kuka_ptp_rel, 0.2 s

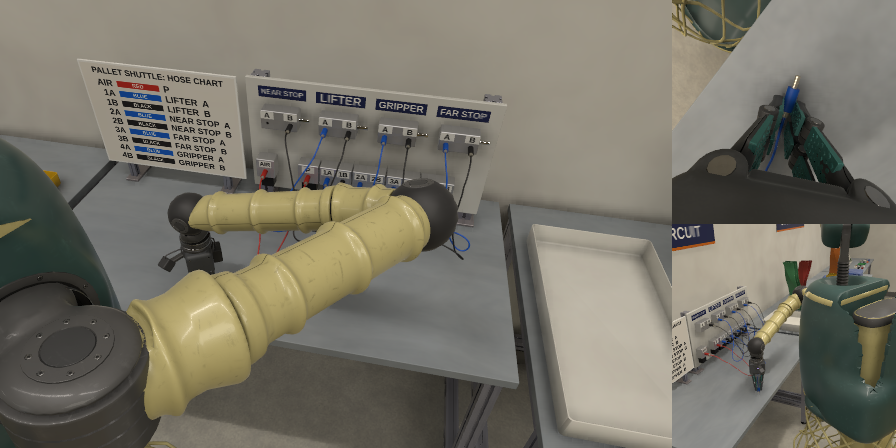R joints 85 15 69 121 -107 -74 -35, 457 122 798, 0 0 -100, 57 82 0, 12. Torso joints 687. Base. Camera 3 -553 1665, 63 43 -65, 59 -81 3

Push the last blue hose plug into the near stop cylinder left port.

PTP_REL {A1 0.15, A2 -0.05, A3 0.09, A4 0.09, A5 0.16, A6 -0.06, A7 0.08}
GRIP(0.4)
